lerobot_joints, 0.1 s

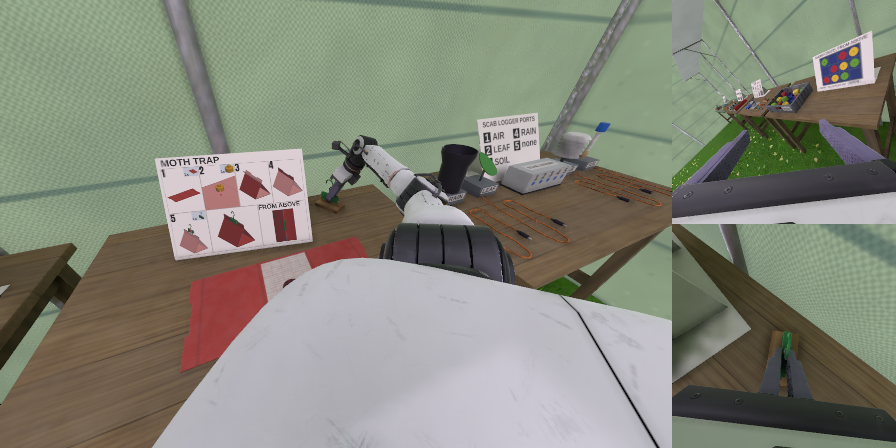R joints -10 71 38 49 -104 70 -35, 355 -823 54, 50 -16 -85, -31 -95 0, 10. L joints 14 55 46 131 -118 89 -12, 453 468 388, 96 6 -29, -8 -90 -43, 128. Torso joints 366. Base. Head -72 37. Camera 97 -83 500, 25 -76 -60, -95 -31 0
{"right_j1.pos": -10.1, "right_j2.pos": 70.9, "right_j3.pos": 37.9, "right_j4.pos": 49.1, "right_j5.pos": -104.1, "right_j6.pos": 70.1, "right_j7.pos": -35.2, "right_grip.pos": 8, "left_j1.pos": 14.4, "left_j2.pos": 55.4, "left_j3.pos": 45.7, "left_j4.pos": 130.8, "left_j5.pos": -117.7, "left_j6.pos": 89.0, "left_j7.pos": -12.2, "left_grip.pos": 100, "t1.pos": 366.2, "forward.pos": 0.0, "left.pos": 0.0, "turn_left.pos": 0.0, "pan.pos": -72.1, "tilt.pos": 36.8}

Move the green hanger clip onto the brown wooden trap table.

{"right_j1.pos": -15.1, "right_j2.pos": 70.8, "right_j3.pos": 45.4, "right_j4.pos": 54.0, "right_j5.pos": -105.7, "right_j6.pos": 74.0, "right_j7.pos": -33.1, "right_grip.pos": 0, "left_j1.pos": 14.4, "left_j2.pos": 55.4, "left_j3.pos": 45.7, "left_j4.pos": 130.8, "left_j5.pos": -117.6, "left_j6.pos": 89.0, "left_j7.pos": -12.2, "left_grip.pos": 100, "t1.pos": 366.1, "forward.pos": -0.3, "left.pos": 0.0, "turn_left.pos": 0.0, "pan.pos": -72.1, "tilt.pos": 36.8}
